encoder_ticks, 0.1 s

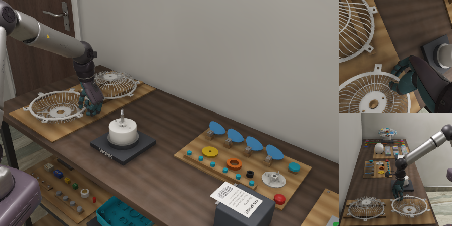R joints -18 48 -27 80 18 56 72, 610 21 38, -6 53 -85, 9 -84 -53, 21, tips 15 28 124, 24 64 126, 6 65 125, -10 40 66, -22 40 60. Torso joints 635. Base. Camera -455 -595 751, 83 22 -52, 28 -96 3
1848,2600,1739,2954,2257,2687,2867,21,15,28,124,24,64,126,6,65,125,-10,40,66,-22,40,60,635,0,0,2048

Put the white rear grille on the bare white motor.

1848,2600,1739,2954,2257,2686,2867,14,15,31,124,24,58,126,6,61,125,-10,40,66,-21,40,59,635,0,0,2048
